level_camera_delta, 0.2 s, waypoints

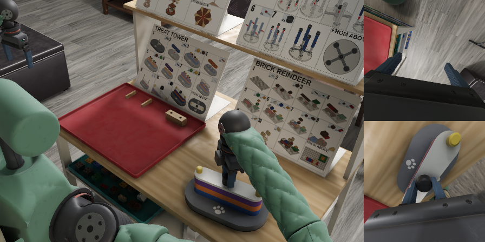R 150 872 848, 0 100 0, 25 0 -97, 36. L -639 763 1384, 0 100 0, -86 0 52, 110. Camera 989, 1 61 79, 100 -1 0

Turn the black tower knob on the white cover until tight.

R501501500500514500489 L500500500500500500500
